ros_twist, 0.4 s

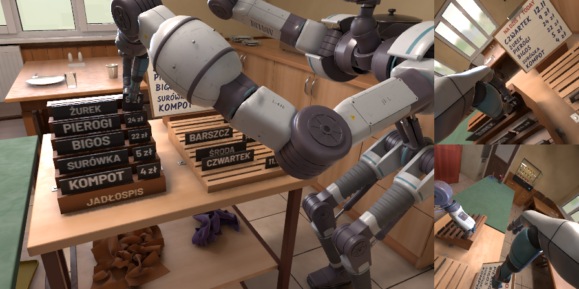R 723 -221 511, 0 0 -100, 100 0 0, 119, tips 21 -14 152, 30 130 154, 6 130 155. L 853 -43 215, 17 -10 -98, -5 99 -11, 0, tips 22 -47 153, 33 -68 154, 9 -66 154. Base. Camera 889 829 454, -28 -86 -42, -95 30 1

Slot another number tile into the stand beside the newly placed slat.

right_twist: {linear: {x: 0.000, y: 0.000, z: 0.000}, angular: {x: 0.00, y: 0.00, z: 0.00}}
right_gripper: {position: 0.119}
right_thumb: {thumb_x: 0.000, thumb_y: 0.000, thumb_z: 0.000}
right_index: {index_x: 0.000, index_y: 0.000, index_z: 0.000}
right_middle: {middle_x: 0.000, middle_y: 0.000, middle_z: 0.000}
left_twist: {linear: {x: 0.013, y: 0.001, z: -0.021}, angular: {x: -0.02, y: 0.25, z: 0.00}}
left_gripper: {position: 0.000}
left_thumb: {thumb_x: 0.000, thumb_y: 0.000, thumb_z: 0.000}
left_index: {index_x: 0.000, index_y: 0.000, index_z: 0.000}
left_middle: {middle_x: 0.000, middle_y: 0.000, middle_z: 0.000}
cmd_vel: {linear: {x: 0.000, y: 0.000}, angular: {z: 0.000}}
